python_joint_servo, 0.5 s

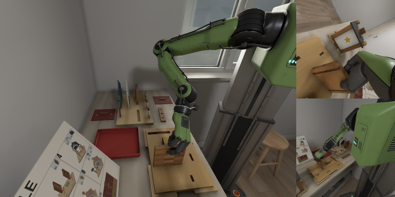R joints -46 67 134 -43 27, 332 -329 120, 24 -38 -89, 85 53 0, 12, tips 15 31 124, 24 59 126, 7 58 125, -10 42 58. Torso joints 833. Base. Camera 689 -293 536, -81 -31 -50, -38 92 4
arm.servo_j([-0.796, 1.178, 2.339, -0.752, 0.467])
arm.gripper.move(0.012)
arm.move_thumb(0.015, 0.031, 0.124)
arm.move_index(0.024, 0.059, 0.126)
arm.move_middle(0.007, 0.058, 0.125)
arm.move_ring(-0.010, 0.042, 0.058)
torso.move(0.833)
base.move(0.000, 0.000, 0.000)

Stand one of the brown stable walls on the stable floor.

arm.servo_j([-0.797, 1.179, 2.339, -0.751, 0.468])
arm.gripper.move(0.025)
arm.move_thumb(0.015, 0.025, 0.124)
arm.move_index(0.024, 0.067, 0.126)
arm.move_middle(0.007, 0.066, 0.125)
arm.move_ring(-0.010, 0.042, 0.060)
